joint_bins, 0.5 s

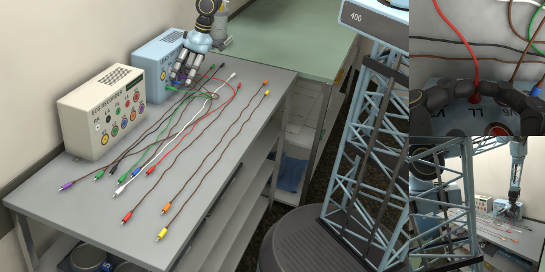R joints 83 67 18 97 -34 12 -84, 348 -622 47, 20 -6 -98, 75 65 11, 3, tips 0 -15 157, 30 122 159, 0 11 159, -30 127 154. Torso joints 756. Base. Camera 1052 678 790, -42 -70 -57, -87 49 4

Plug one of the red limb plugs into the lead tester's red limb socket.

128 128 128 128 128 128 128 0 128 126 130 128 128 128 128 130 130 128 123 133 128 128 128 128
